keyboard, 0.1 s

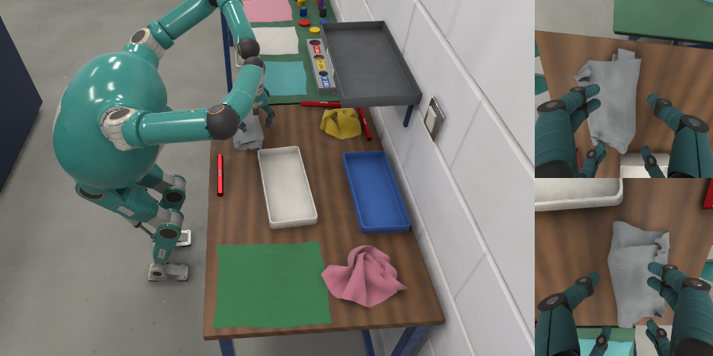R -51 980 1156, -1 100 0, -99 -1 -12, 66, tips 0 -42 145, 12 41 147, -12 41 146. L -68 979 1270, 0 100 0, 99 0 11, 66, tips 0 42 146, 12 -41 147, -12 -41 147. Base. Camera 1045, -1 74 68, 100 1 0

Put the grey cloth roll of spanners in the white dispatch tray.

R> f5 x3 thumb 0 2 0 index 0 -2 0 middle 0 -1 0 L> d1 f5 x2 thumb 0 -3 -1 index 0 2 0 middle 0 2 -1
